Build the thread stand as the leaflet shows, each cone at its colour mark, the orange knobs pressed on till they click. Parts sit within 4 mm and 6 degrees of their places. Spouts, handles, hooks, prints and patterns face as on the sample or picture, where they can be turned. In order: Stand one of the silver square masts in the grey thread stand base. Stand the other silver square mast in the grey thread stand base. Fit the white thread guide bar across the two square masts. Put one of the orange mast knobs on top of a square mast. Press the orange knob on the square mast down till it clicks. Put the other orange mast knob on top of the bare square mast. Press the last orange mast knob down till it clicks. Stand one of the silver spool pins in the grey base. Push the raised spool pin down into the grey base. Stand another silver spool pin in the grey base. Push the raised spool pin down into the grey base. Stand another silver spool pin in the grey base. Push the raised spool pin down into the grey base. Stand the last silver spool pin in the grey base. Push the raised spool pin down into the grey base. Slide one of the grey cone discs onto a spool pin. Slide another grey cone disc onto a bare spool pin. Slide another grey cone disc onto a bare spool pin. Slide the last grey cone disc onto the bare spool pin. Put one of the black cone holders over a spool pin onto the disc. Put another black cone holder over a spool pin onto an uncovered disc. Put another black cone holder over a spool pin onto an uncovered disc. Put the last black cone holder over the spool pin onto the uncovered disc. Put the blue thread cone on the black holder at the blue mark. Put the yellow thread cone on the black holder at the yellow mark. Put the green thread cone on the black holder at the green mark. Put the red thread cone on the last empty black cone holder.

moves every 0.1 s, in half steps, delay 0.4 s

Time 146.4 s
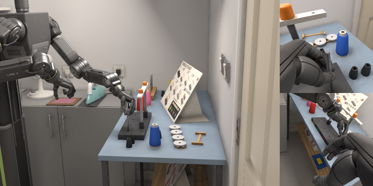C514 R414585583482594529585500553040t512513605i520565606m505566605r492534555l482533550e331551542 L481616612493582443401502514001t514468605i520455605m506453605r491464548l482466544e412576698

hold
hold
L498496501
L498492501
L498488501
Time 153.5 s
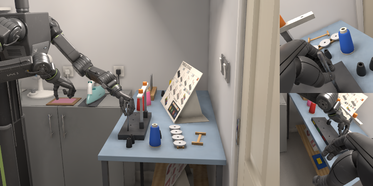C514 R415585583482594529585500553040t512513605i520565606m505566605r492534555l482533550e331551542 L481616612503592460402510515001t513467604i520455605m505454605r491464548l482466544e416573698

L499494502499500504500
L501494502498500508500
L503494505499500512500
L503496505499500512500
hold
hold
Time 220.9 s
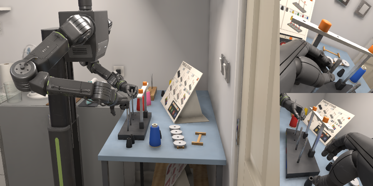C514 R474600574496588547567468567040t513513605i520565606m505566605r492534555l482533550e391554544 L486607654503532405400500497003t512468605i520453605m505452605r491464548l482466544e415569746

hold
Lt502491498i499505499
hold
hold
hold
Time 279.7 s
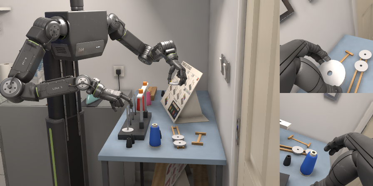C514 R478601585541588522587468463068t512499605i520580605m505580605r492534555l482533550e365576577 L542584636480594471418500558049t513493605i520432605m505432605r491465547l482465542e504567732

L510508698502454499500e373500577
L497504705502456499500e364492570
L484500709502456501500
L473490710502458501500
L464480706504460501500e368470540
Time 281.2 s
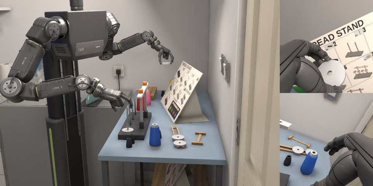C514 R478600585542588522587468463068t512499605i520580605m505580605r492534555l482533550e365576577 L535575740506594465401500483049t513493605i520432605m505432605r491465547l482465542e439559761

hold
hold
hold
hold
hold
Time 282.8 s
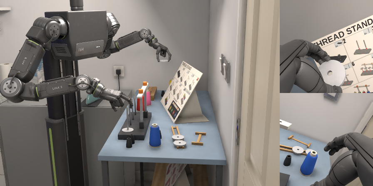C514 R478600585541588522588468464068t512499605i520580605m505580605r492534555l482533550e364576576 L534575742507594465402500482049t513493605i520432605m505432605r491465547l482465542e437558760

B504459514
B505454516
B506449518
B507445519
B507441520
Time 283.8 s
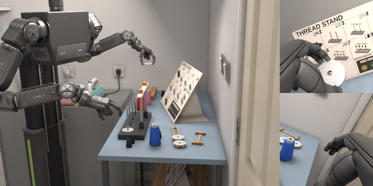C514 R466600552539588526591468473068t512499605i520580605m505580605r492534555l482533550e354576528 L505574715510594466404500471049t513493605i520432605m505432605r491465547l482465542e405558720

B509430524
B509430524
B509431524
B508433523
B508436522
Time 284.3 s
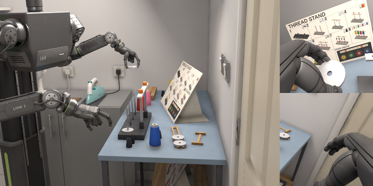C514 R458600524536588530593468481068t512499605i520580605m505580605r492534555l482533550e349576490 L482574690514594467407501463049t513494605i519432605m505432605r491464547l482465542e382558685

B507439521
B507443520
B506447518
B506452516
B505458515
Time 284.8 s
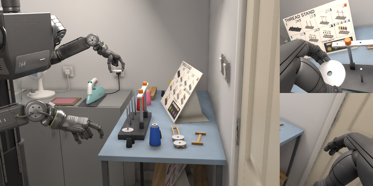C514 R454600496534588533594468490068t512499605i520580605m505580605r492534555l482533550e348576453 L463574663516594469411501455049t513494605i519432605m505432605r491464547l482465542e364558651

B504463513
B503469511
B503475508
B502482506
Lt499491500i500504500m501504500 B501489504
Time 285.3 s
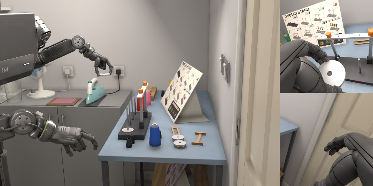C514 R452601475531588535595468496068t512499605i520580605m505580605r492534555l482533550e349576428 L451574642518594470414501449049t513494605i519432605m505432605r491464547l482465542e353558625

B501496502
B507499502
B517498505
B529496509
B540494512
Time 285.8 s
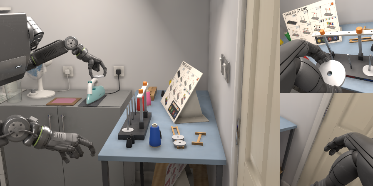C514 R452601467531588536595468498068t512499605i520580605m505580605r492534555l482533550e350576419 L446574634519594471415501447049t512493605i520432605m506431606r491464547l482465542e350558617

B550493515
Lt502491499 B556493517
B558493518
B558493518
B556493517
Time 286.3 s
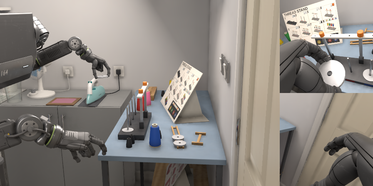C514 R466600465530588536595468501068t512499605i520580605m505580605r492534555l482533550e370576412 L456574632520593471417501445049t511493605i520432605m506431606r491464547l482465542e363558610

B551493516
B543494513
B533496510
B521497507
B509499503
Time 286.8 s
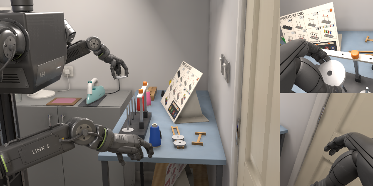C514 R500601461527588538595468507068t512499605i520580605m505580605r492534555l482533550e405576402 L478574627522594472421500439049t513493604i520432606m506431606r491464547l482465542e386558599

hold
hold
hold
hold
hold
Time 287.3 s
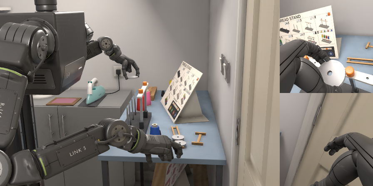C514 R513601460526588539594468510068t512499605i520580605m505580605r492534555l482533550e417576399 L487574626522594473422500437049t513493604i520432606m506431606r491464547l482465542e393558596

hold
hold
hold
hold
Lt501491500m499505499
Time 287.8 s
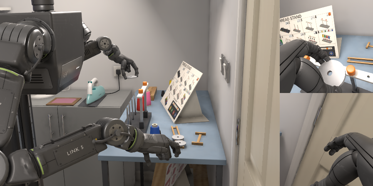C514 R513601460526588539594468510068t512499605i520580605m505580605r492534555l482533550e417576399 L487574626522594473422500437049t513493604i520432606m506431606r491464547l482465542e393558596

hold
hold
L498504508
L495508517500498500500
L490518537500494500500
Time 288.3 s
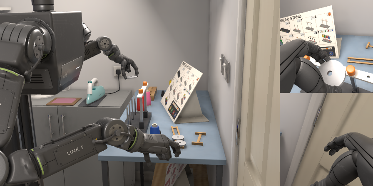C514 R513600460526588539594468510068t512499605i520580605m505580605r492534555l482533550e417576399 L487574626523594473422500437049t513493604i520432606m505432606r491464547l482465542e393558596

L485530556501490502500
L479542577503486503500
L474548594503482503500
L469552605503476503500
L463554612505472504500
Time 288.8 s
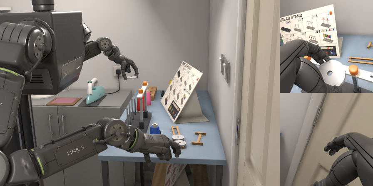C514 R513600460526588539594468510068t512499605i520580605m505580605r492534555l482533550e417576399 L486576629523594473423500436049t513493604i520432606m505432605r491464547l482465542e394558596

L460554614505470505500
L460554614505470505500
L467556613505472505500
L475558607505474504500
L493556593505476504500
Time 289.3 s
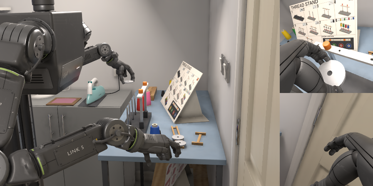C514 R513600460526588539594468510068t512499605i520580605m505580605r492534555l482533550e417576399 L480586650524594478433500425049t513493604i520432606m505432605r491464547l482465542e396560597

L509554573505480504500t499491500i500505499
L518542548505486504500
L519528528
L513514514
L507506504502498501500
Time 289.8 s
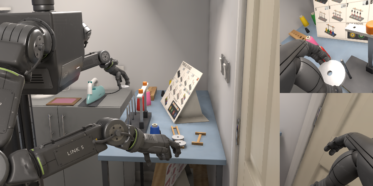C514 R513600460526588539594468510068t512499605i520580605m505580605r492534555l482533550e417576399 L475598672525595484448499415049t513493604i520432606m505432605r491464547l482465542e405561603

L502500501
hold
hold
L510500494t502491500
L524502490
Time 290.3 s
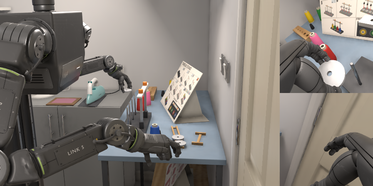C514 R513600460526588539594468510068t512499605i520580605m505580605r492534555l482533550e417576399 L478603677525596487452500412049t512494605i520432605m505432605r491464547l482465542e409562604

L540506482
L554508478
L551512479
L540512484
L522510489
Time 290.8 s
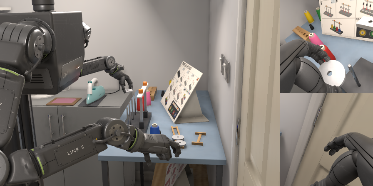C514 R513600460526588539594468510068t512499605i520580605m505580605r492534555l482533550e417576399 L481604676525596487452500412049t513494605i520432605m505432605r491464547l482465542e410563605

hold
hold
hold
hold
hold
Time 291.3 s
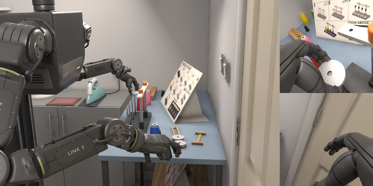C514 R513600460526588539594468510068t512499605i520580605m505580605r492534555l482533550e417576399 L489606673525596487452500412049t513494605i520432605m505432605r491464547l482465542e414565605

L497500497
hold
Lt499490499
L499502498
L499506498
L501510498
L500510500
Lt501491500i499504500
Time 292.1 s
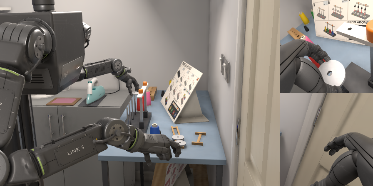C514 R513600460526588539594468510068t512499605i520580605m505580605r492534555l482533550e417576399 L489607673525596487452500412049t512493604i520432605m505432605r491464547l482465542e414565605

L498502499
hold
hold
hold
hold
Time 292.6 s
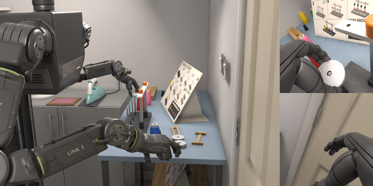C514 R513600460526588539594468510068t512499605i520580605m505580605r492534555l482533550e417576399 L489609673525596487452500412049t512494604i520432605m505432605r491464547l482465542e415565605

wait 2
L497508497499500498500
L497520497
L497544497498500493500
L499564496494500490500
L500584494493500488500
L500596494494500486500
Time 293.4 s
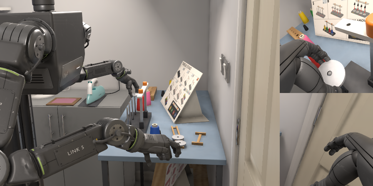C514 R513600460526588539594468510068t512499605i520580605m505580605r492534555l482533550e417576399 L489610673525596487452500412049t513494604i520432605m505432605r491464547l482465542e415566604

L498592493493500488500
L498580493495500488500
L499558496
L499540496
hold
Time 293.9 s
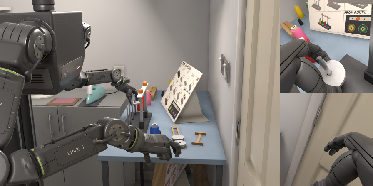C514 R513600460526588539594468510068t512499605i520580605m505580605r492534555l482533550e417576399 L489625672532593483452500412049t513494604i520432605m505432605r491464547l482465542e419571601

L499508498t500493500i500503500m501503500
Lt500498500i500501500m500501500
L499504498t500501500i500499500m500499500
Lt500501500i500499500m499499500
Lt500502500i500498500m500498500
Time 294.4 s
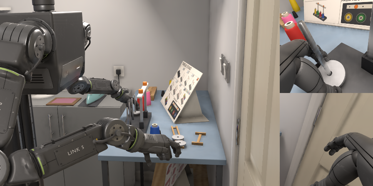C514 R513600460526588539594468510068t512499605i520580605m505580605r492534555l482533550e417576399 L489635671536591481452501412049t513494604i520432605m505432605r491464547l482465542e423573600

Lt500502500i500497500m500497500
Lt500505500i500493500m500491501r500501501l500501501
Lt500506500i500491500m499486501r500502503
Lt500504500m499485500r500501505l500502504
Lm499487500
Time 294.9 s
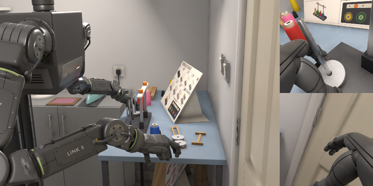C514 R513600460526588539594468510068t512499605i520580605m505580605r492534555l482533550e417576399 L489635671536591481452501412052t512496604i520430605m505431605r491464547l482465542e424573600

Lr500500502l501501505
L495498503r500500502
L488492507m499498500l501500503
L476478512t500502500i500498500m499498500r500500502
L464460519m500501500r500500502l500500501
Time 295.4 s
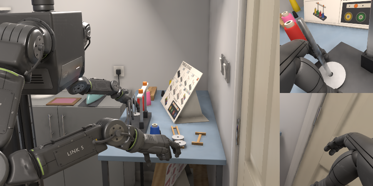C514 R513600460526588539594468510068t512499605i520580605m505580605r492534555l482533550e417576399 L489635671536591482452501412070t512501604i520421605m505417605r492466552l481467546e423573600

L459432520500502500500m501504500
L462404517500504500500
L478380506500508500500e441456519
L498368493500512500500e447452521
L520364481502516501500m500501500
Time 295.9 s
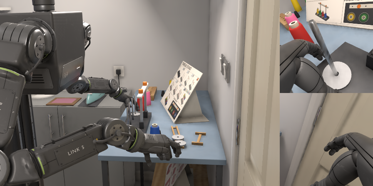C514 R513600461526588539594468510068t512499605i520580605m505580605r492534555l482533550e417576399 L484630674536591481452501412074t512503604i520419605m505415605r492466555l482467550e419571601

L538364469500518500500
L552370456500520500500
L562378447499522502500
L572394435501522502500
L581410423502524501500
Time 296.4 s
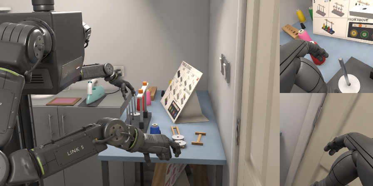C514 R513600460526588539594468510068t512499605i520580605m505580605r492534555l482533550e417576399 L483607674534592479446501416072t512503604i520419605m506418605r492466555l482467550e409562605

L589436410502526501500
L596462402500528500500e531486523
L597490396500528500500
L594514393499528502500
L588532392499528502500
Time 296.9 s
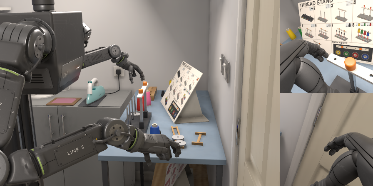C514 R513600460526588539594468510068t512499605i520580605m505580605r492534555l482533550e417576399 L497585662529592476434501425072t512503604i520419605m506418605r492466555l482467550e411556610

L584546390500528500500
L578556389500526500500
L570564389502526501500
L562568387502526501500
L555570384502526501500
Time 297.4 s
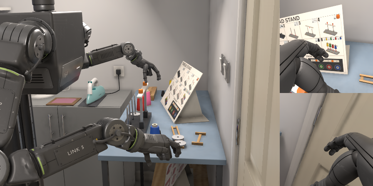C514 R513600460526588539594468510068t512499605i520580605m505580605r492534555l482533550e417576399 L516585640523593471421500439072t512503604i520419605m506418605r492466555l482467550e419555614

L546570380500524500500
L535568375500522500500e535530485
L526562368500522500500
L519552364500520500500
L518538368500518500500
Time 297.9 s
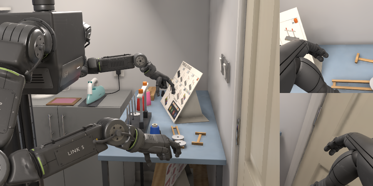C514 R513600460526588539594468510068t512499605i520580605m505580605r492534555l482533550e417576400 L530598618516594468411500455072t512503604i520419605m506418605r492466555l482467550e428560613

L520522377500514500500
L519510400501510498500
L516502426501508498500
L510498455
L504498476
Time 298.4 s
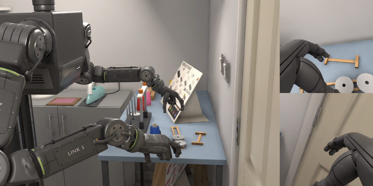C514 R513601460526588539594468510068t512499605i520580605m505580605r492534555l482533550e417576399 L535610591511594467405499468072t512503604i520419605m506418605r492466555l482467550e434567608

hold
hold
hold
hold
L501500502e500506494
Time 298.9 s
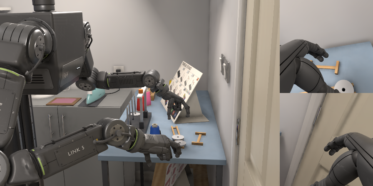C514 R513601460526588539594468510068t512499605i520580605m505580605r492534555l482533550e417576399 L538610579510594467404500472072t512503604i520419605m506418605r492466555l482467550e438571604

L506504508501500496500e499524473
L510514515504498495500e497548443
L511530520504496495500e498570408
L506550516e500580380
L497566503e505578362
L487574488501502504500e508566359
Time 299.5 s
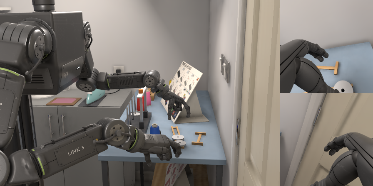C514 R513601460526588539594468510068t512499605i520580605m505580605r492534555l482533550e417576399 L539611580511594467404501472072t512503604i520419605m506418605r492466555l482467550e438574601

L482570476498504506500e509548376
L484554475e509530409
L488532482e504514447
Le503506476
hold
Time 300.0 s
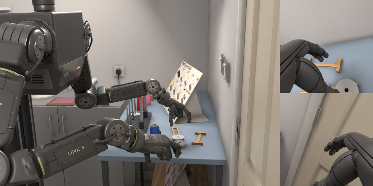C514 R513601460526588539594468510068t512499605i520580605m505580605r492534555l482533550e417576399 L540622581512594468404502471072t512503604i520419605m506418605r492466555l482467550e439589576

hold
hold
L500506500
L500516500e500496515
L502530501e500494523
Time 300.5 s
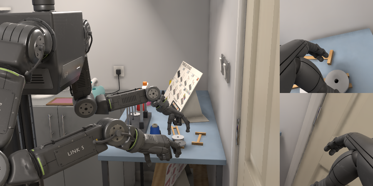C514 R513601460526588539594468510068t512499605i520580605m505580605r492534555l482533550e417576399 L538628579510594467404500472072t512503604i520419605m506418605r492466555l482467550e439590569

L503544503499500502500e502494521
L504550501
L502550501t500497500i500503500m500503500
L501542498t500495500i500505500m500506500
L499532498t500495500i500505500
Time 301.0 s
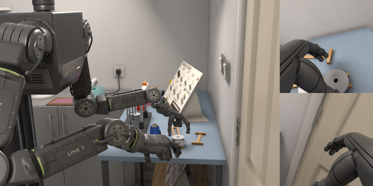C514 R513601460526588539594468510068t512499605i520580605m505580605r492534555l482533550e417576399 L539631579510594467404500472072t512503604i520419605m506418605r492466555l482467550e439590571

L498518499t500495500i500505500m500505500
Lt500495500i500505500m500505500
Lt500495500i500505500m500505500
Lt500495500i500505500m500505500
Lt500495500i500505500m500505500
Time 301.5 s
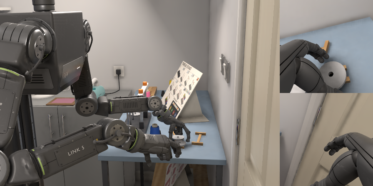C514 R513601460526588539594468510068t512499605i520580605m505580605r492534555l482533550e417576399 L539640578509594467404499472061t512498604i520424605m506424605r492466555l482467550e441590571

Lt500495500i500505500m500505500
Lt500501500i499500500m500505500
Lt501496500i500501500m500501500
Lt501490500i500503500m500502500r500500498l500500498
Lt501488500i500505500l501500498
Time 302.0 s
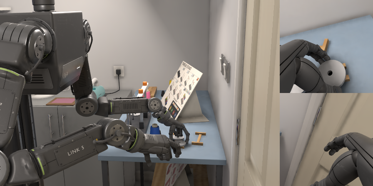C514 R513601460526588539594468510068t512499605i520580605m505580605r492534555l482533550e417576399 L539641579509594467404499472050t512493604i520430605m505431605r492466555l482467550e441590571

L498494499m500504499r500500498
L498482499t500491499i499506500m500505499r500500498l501500498
L495460503501500498500r500500498
L487432509r500500498l500500498
L474406520501498498500
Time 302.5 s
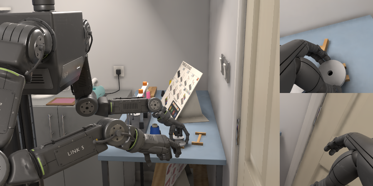C514 R513601460526588539594468510068t512499605i520580605m505580605r492534555l482533550e417576399 L539640579509594467404499472048t513491605i520430605m506431605r492466553l482467548e441590571

L458388532498496499500r500500498l500500498
L444380545498494499500
L433380554498492499500
L427384563500492500500r500499498l500499498e441472554
L422388566500492500500e430452580
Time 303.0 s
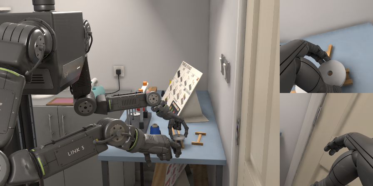C514 R513601460526588539594468510068t512499605i520580605m505580605r492534555l482533550e417576399 L536627581510594468404500471048t512492604i520431606m506432605r492466550l482467546e436589574

L420392571500490500500e419428604
L420396573498490499500e415414605
L419398577498490499500r499499499l500499500e418406594
L419400581498490499500e420402578
L422408588498490501500e425408560
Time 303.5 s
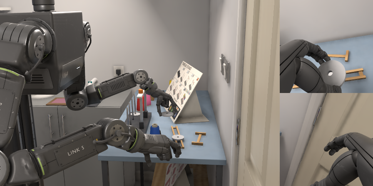C514 R513601460526588539594468510068t512499605i520580605m505580605r492534555l482533550e417576399 L523605592513594468406501465048t512492604i520431606m506432605r492465548l482466543e423582587

L423420597498490501500e436426536
L421442607500488500500
L417472614500488500500
L414506615500488500500
L413536611500490500500
